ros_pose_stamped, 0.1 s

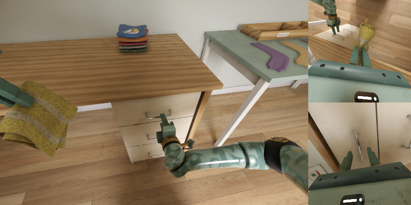R 603 -114 673, 98 1 -21, -21 1 -98, 44. L 467 205 985, 16 -28 -95, 2 96 -28, 10. Base. Head -10 45. Camera 254 -14 1154, 70 -12 -71, -17 -99 0
right_pose: {position: {x: 0.6032, y: -0.1142, z: 0.6731}, orientation: {x: -0.551, y: 0.551, z: -0.440, w: 0.446}}
right_gripper: {position: 0.0437}
left_pose: {position: {x: 0.4672, y: 0.2046, z: 0.9845}, orientation: {x: -0.003, y: 0.986, z: -0.144, w: 0.082}}
left_gripper: {position: 0.0095}
base: {forward: 0.0000, left: 0.0000, turn_left: 0.000}
head: {pan: -0.172, tilt: 0.786}

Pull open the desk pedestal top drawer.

right_pose: {position: {x: 0.6063, y: -0.1142, z: 0.6722}, orientation: {x: -0.551, y: 0.551, z: -0.440, w: 0.446}}
left_pose: {position: {x: 0.4671, y: 0.2045, z: 0.9847}, orientation: {x: -0.002, y: 0.986, z: -0.144, w: 0.082}}
left_gripper: {position: 0.0066}
base: {forward: -0.0002, left: 0.0000, turn_left: 0.000}
head: {pan: -0.170, tilt: 0.785}
